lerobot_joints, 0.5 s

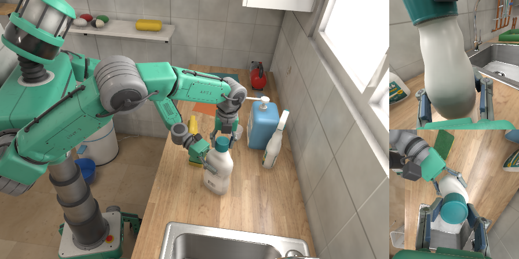R joints 131 -2 19 66 -14 -66 124, 624 -159 249, 0 0 -100, 97 -23 0, 48. L joints 73 8 83 79 -24 22 102, 628 -163 137, 62 -77 -14, -78 -62 0, 64. Torso joints 420. Base. Camera 381 -772 875, 17 74 -66, 98 -18 5
{"right_j1.pos": 130.6, "right_j2.pos": -2.4, "right_j3.pos": 19.4, "right_j4.pos": 65.9, "right_j5.pos": -14.4, "right_j6.pos": -66.4, "right_j7.pos": 124.0, "right_grip.pos": 41, "left_j1.pos": 72.7, "left_j2.pos": 8.1, "left_j3.pos": 83.2, "left_j4.pos": 78.9, "left_j5.pos": -23.7, "left_j6.pos": 22.1, "left_j7.pos": 102.1, "left_grip.pos": 55, "t1.pos": 420.0, "forward.pos": 0.0, "left.pos": 0.0, "turn_left.pos": 0.0}

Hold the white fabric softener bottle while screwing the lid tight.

{"right_j1.pos": 130.4, "right_j2.pos": -2.6, "right_j3.pos": 19.0, "right_j4.pos": 65.6, "right_j5.pos": -13.9, "right_j6.pos": -66.5, "right_j7.pos": 125.4, "right_grip.pos": 68, "left_j1.pos": 73.0, "left_j2.pos": 7.9, "left_j3.pos": 82.6, "left_j4.pos": 79.6, "left_j5.pos": -22.5, "left_j6.pos": 24.6, "left_j7.pos": 101.7, "left_grip.pos": 86, "t1.pos": 420.0, "forward.pos": 0.0, "left.pos": 0.0, "turn_left.pos": 0.0}
